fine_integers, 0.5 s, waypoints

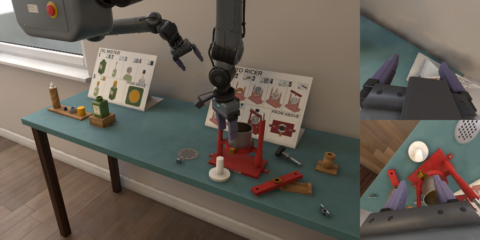R 145 -543 1043, 12 -8 -99, 55 84 0, 60. L 576 -156 1115, 49 -33 -81, 26 -83 50, 94. Base. Camera -709 -900 1549, 75 48 -45, 53 -85 -2
14472,-54316,104327,8631,28781,-586,6000,57571,-15614,111539,25688,5244,5989,9400,0,0,0

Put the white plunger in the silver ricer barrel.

11985,-52500,97485,7253,29089,-476,6000,57590,-15586,111541,25691,5247,6000,9400,1,6,-1
